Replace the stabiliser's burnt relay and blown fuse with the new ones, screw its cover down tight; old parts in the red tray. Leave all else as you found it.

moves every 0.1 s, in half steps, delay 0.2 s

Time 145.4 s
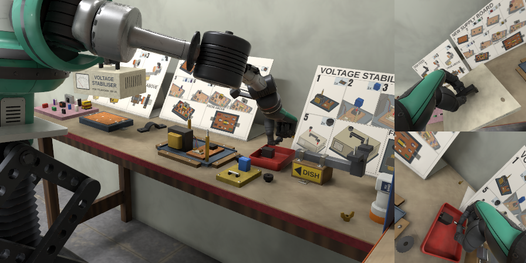C519 R562608530506600494565500576000t519537606i519553608m507545562r490543556l478542551e512529441 L427551592500600500453500411008t515464624i524441625m508441626r491466565l479460553e334516591

R500534497
R502524499
R500514500
hold
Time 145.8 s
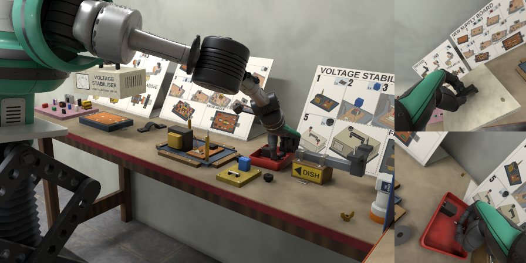C519 R564617527507600494565500576000t519537606i519553608m507545562r490543556l478542551e512532442 L428551592500600500453500411008t515464624i524441625m508441626r491466565l479460553e334516591

hold
hold
R500500500
hold
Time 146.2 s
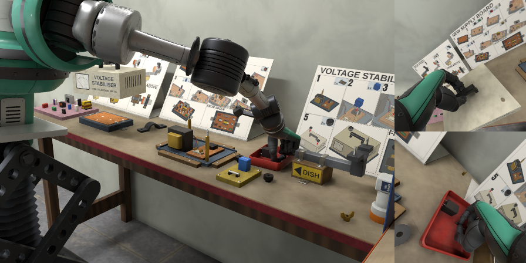C519 R565619527507600495565499576000t518537606i519553608m507545562r490543556l478542551e512533443 L427551591500600500453500411008t515464624i524441625m508441626r491466565l479460553e334516591

hold
hold
hold
R500500500
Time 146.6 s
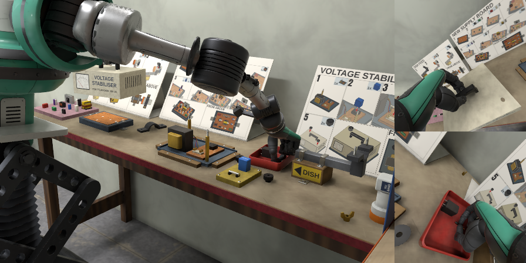C519 R565619527507600495565500576000t518537606i519553608m507545562r490543556l478542551e512533443 L427551592500600500453500411008t515464624i524441625m508441626r491466565l479460553e334516591

hold
hold
Rt500504498i501495497
Rt500502499i500498499
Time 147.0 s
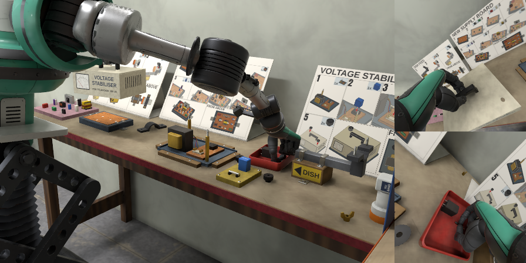C519 R565619527507600495565500576000t518537606i519553608m507545562r490543556l478542551e512533443 L427551592500600500453500411008t515464624i524441625m508441626r491466565l479460553e334516591

Rt500499500i500501500
Rt500499500
Rt500498500i500502500
Rt500497500i499503500
